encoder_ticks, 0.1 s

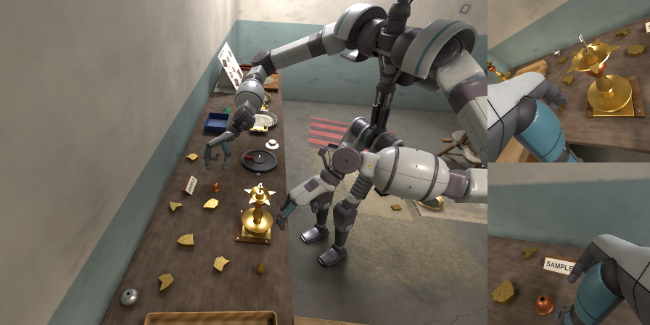R joints 62 47 -80 100 14 -47 118, 737 -137 75, 26 52 -81, 89 -46 0, 29, tips 21 24 153, 22 92 155, 9 54 93. L joints 43 63 -50 119 34 -65 54, 604 300 143, 0 0 -100, -100 0 0, 119, tips 22 14 152, 30 -130 154, 6 -130 154. Torso joints 550. Base. Camera 1062 763 839, -36 -70 -61, -90 43 4
2753,2588,1141,3191,2209,1517,3387,29,21,24,153,22,92,155,9,54,93,2542,2766,1478,3404,2435,1309,2668,119,22,14,152,30,-130,154,6,-130,154,550,0,0,2048

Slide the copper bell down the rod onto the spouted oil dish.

2752,2576,1142,3181,2208,1514,3385,29,21,24,153,22,92,154,9,54,93,2542,2766,1478,3403,2436,1310,2668,119,22,14,152,30,-130,154,6,-130,154,550,0,0,2048
